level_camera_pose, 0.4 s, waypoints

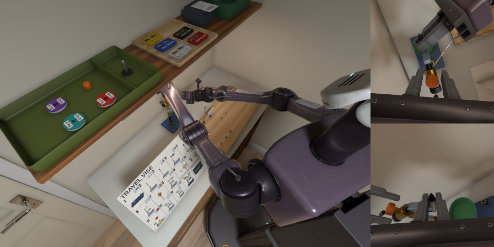R -88 771 750, -88 35 31, 47 71 53, 12. L -132 720 697, 18 98 9, 44 0 -90, 33. Base. Camera 988, -4 81 58, 100 5 0
R478693437412535531547571553012 L467680424518598509544500410033 B500500500

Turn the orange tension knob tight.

R478693437411535530546571553000 L466680425507598519592501461033
